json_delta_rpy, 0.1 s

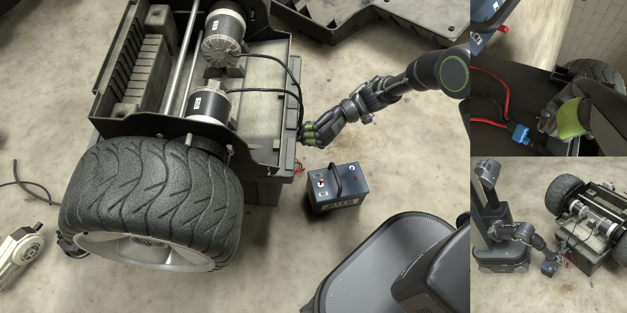R 516 -102 253, 76 47 -45, -50 87 6, 0, tips 15 39 113, 21 57 111, 6 50 68, -12 47 61, -26 44 56. Camera 172 295 1119, 42 -23 -88, -63 -77 -10

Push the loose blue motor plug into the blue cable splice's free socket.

{"arm": {"middle": {"middle_x": 0.0, "middle_y": 0.0, "middle_z": -1.6}}}
